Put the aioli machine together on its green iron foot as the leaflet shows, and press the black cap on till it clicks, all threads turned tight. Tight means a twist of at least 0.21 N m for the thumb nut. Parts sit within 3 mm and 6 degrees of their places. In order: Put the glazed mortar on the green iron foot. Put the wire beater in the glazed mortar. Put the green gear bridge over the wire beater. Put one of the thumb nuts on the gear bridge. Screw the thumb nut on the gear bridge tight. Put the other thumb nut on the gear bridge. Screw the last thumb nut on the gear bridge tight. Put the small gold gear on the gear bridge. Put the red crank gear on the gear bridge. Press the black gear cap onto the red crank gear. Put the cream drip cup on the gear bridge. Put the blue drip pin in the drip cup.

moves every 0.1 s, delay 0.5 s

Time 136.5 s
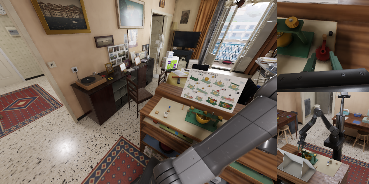C535 R662658344525571566594500465036e596538296

hold
R499502501
hold
R499500499500500500477
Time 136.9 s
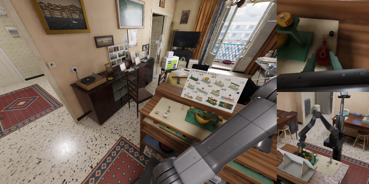C535 R664663348525571566594500465036e600542299

hold
R498500500
hold
hold
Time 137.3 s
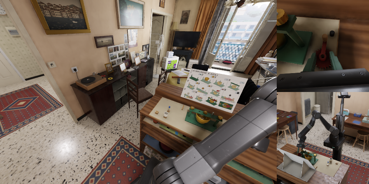C535 R664666350525571566594500465036e601544300

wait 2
R499500500500500500493
hold
R499500500500500500504
hold
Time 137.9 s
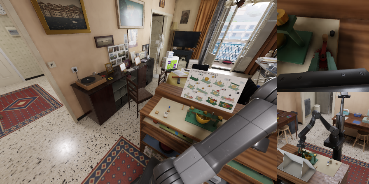C535 R664665350525571566594500465019e601544300

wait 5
R499495499500502499500
R499490499501505499500
R500485499501509498500
R501483500502513497500
R501481500502515497500
R501480500503516497500
R500479500503517497500
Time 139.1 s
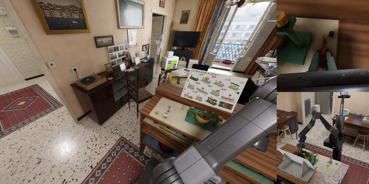C535 R664664350527571566593500463019e601543300

R499478501503517497500
R499478501502517496500
R498478502500516495500
R497478502497514493500
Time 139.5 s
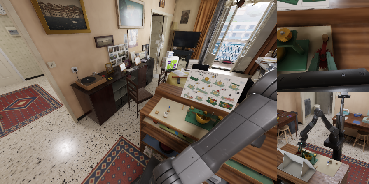C535 R665657350541568561584498446019e594538300

R495478503494512491500
R494478504494512490500
R492478506496513492500
R491479508500515494500
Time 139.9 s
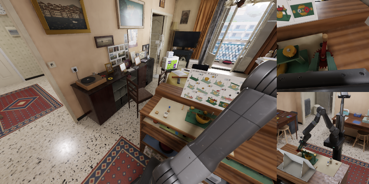C535 R666647350559563550567496426019e585532300

R490482508504516497500
R489484510506516499500
R488485511506516500500
R487487512506516501500
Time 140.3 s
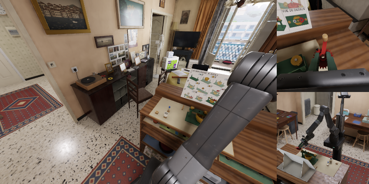C535 R664637352574558533551483416019e575527303

R485489513506516502500
R484492514505516503500
R484495514505516504500
R484498514505516505500
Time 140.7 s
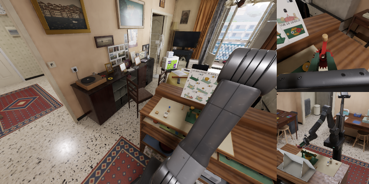C535 R660629356582554517529486405019e568525305

R483501514504516505500
R483503514504516506500
R484505513503515507500
R486507511502514507500
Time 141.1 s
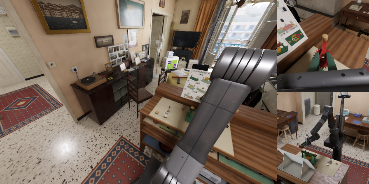C535 R654625362582557501505495400019e564525309

R488508509502512506500
R491507505501509504500
R494505502500506503500
R497503501500503502500
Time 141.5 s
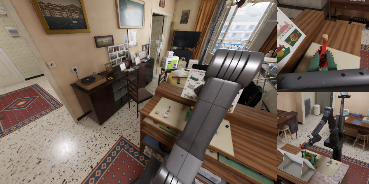C535 R647625368576564486481500402019e564527315

hold
hold
hold
hold
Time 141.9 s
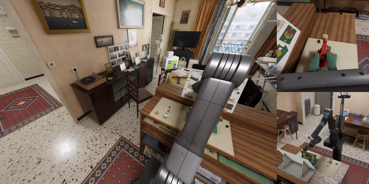C535 R643628372567570475466500406019e566531320

hold
R500501498
hold
R500500499
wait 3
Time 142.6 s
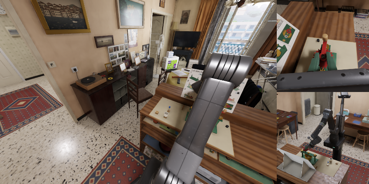C535 R643628372566571474464499407019e567531321

R499503499
R499505499
R499506500
R500505500
R500505499
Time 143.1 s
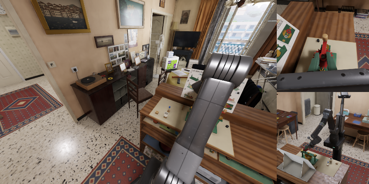C535 R643628372566571474464500407019e567531321

R499506499
R499506499
R499506499
R499505499
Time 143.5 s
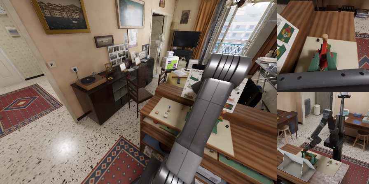C535 R643630372566571474464500407019e567532322

R499505499
R499505499
R500505499
R500505499
